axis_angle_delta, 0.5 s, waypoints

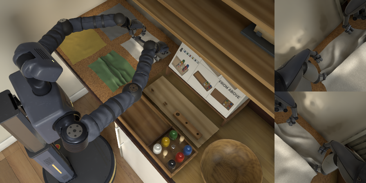R 737 92 28, 6 2 -100, 95 29 7, 43, tips 15 18 124, 24 76 125, 6 76 126, -10 40 66, -21 39 59. L 713 283 28, 7 0 -100, -100 6 -7, 43, tips 14 -18 124, 24 -76 125, 7 -76 125, -10 -40 66, -21 -39 59. Base. Camera 67 -691 1332, 27 42 -87, 84 -55 0

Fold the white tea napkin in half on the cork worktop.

right position: -0.2 0.0 -0.6; gripper: 4.3; thumb: 0.0 0.0 0.0; index: 0.0 0.0 0.0; middle: 0.0 0.0 0.0; ring: 0.0 0.0 0.0; little: 0.1 0.0 0.0
left position: 0.0 0.0 -0.6; gripper: 4.3; thumb: 0.0 0.0 0.0; index: 0.0 0.0 0.0; middle: 0.0 0.0 0.0; ring: 0.0 0.0 0.0; little: 0.0 0.0 0.0
base: 0.0 0.0 0.0
